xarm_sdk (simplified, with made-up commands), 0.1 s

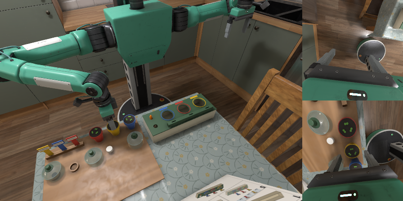R 448 -320 103, 0 0 -100, -100 2 0, 74. L 338 441 285, 0 1 -100, 0 -100 -1, 110. Camera 913 -303 635, -66 26 -71, 42 91 -6
right.set_servo_cartesian([447.7, -320.2, 102.7, 179.8, -0.1, -91.2])
right.set_gripper_position(569)
left.set_servo_cartesian([337.6, 441.2, 285.3, -179.6, -0.2, 0.0])
left.set_gripper_position(850)

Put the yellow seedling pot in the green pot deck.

right.set_servo_cartesian([448.0, -320.8, 89.7, 179.8, -0.1, -91.2])
left.set_servo_cartesian([337.5, 441.1, 285.4, -179.6, -0.2, 0.0])
